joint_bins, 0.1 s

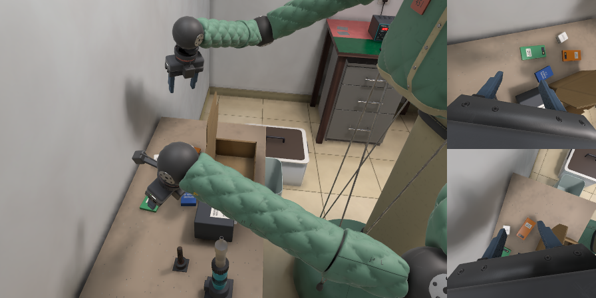R joints 43 37 -46 108 41 -116 -62, 753 -258 268, 10 -28 -96, -96 -28 -2, 65. L joints 39 32 -45 93 61 -74 -6, 840 122 173, 20 -44 -88, -72 -67 17, 75. Torso joints 854. Camera 816 723 814, -16 -75 -64, -98 18 3

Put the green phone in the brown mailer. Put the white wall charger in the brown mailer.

135 124 117 116 133 132 145 150 133 123 120 119 130 127 103 174 128
